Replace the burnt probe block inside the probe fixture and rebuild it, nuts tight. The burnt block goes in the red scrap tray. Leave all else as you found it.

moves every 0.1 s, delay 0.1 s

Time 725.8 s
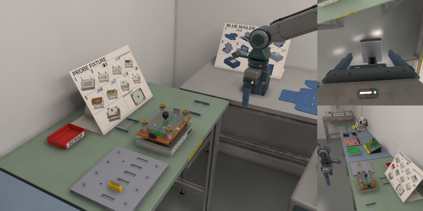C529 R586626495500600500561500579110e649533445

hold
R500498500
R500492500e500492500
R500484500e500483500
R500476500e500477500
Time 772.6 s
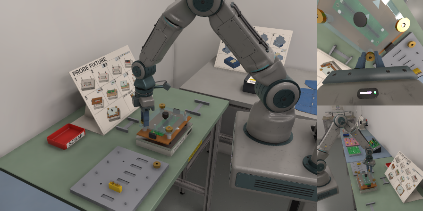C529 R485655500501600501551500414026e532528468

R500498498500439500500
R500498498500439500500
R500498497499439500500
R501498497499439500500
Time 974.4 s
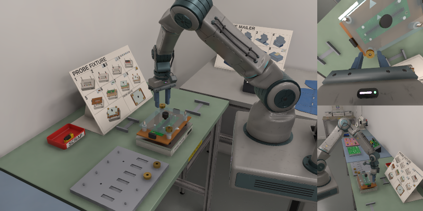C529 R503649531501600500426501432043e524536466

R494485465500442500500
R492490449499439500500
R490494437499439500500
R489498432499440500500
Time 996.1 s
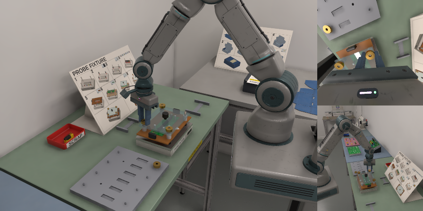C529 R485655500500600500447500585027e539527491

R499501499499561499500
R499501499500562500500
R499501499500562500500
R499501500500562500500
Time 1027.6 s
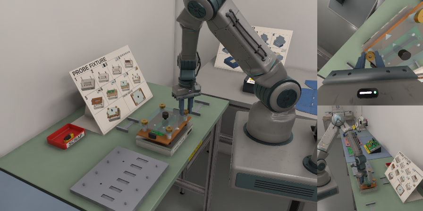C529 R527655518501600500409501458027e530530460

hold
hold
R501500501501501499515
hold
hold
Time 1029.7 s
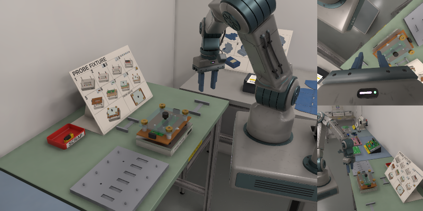C529 R544620504501600500409501460042e548529422

hold
hold
hold
hold
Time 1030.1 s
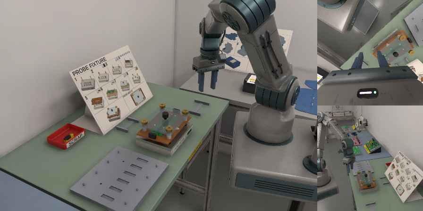C529 R545620504501600500409501460042e548529422

hold
hold
hold
hold
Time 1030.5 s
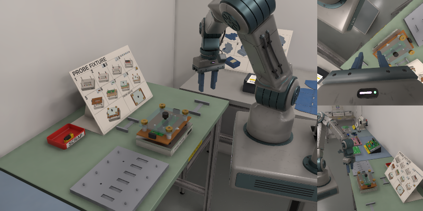C529 R545620504501600500409501460042e548529422

done
